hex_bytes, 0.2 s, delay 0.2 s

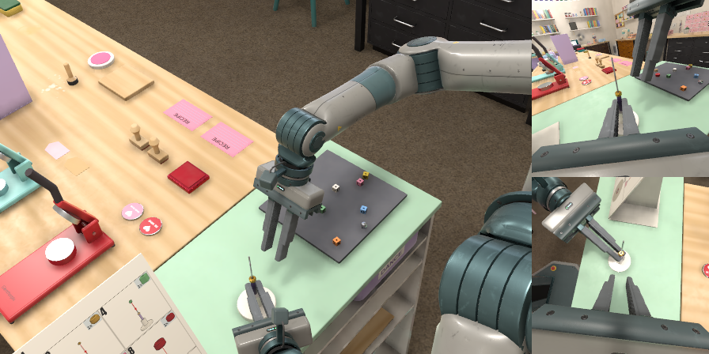R -62 921 685, -25 93 -26, -72 0 69, 27. L -104 966 623, -27 34 90, 96 1 28, 9. Base. Camera 1833, -6 72 69, 100 8 0

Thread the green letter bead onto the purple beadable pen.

57989078580B7E27F4CA9800800800800800800FF7800800800
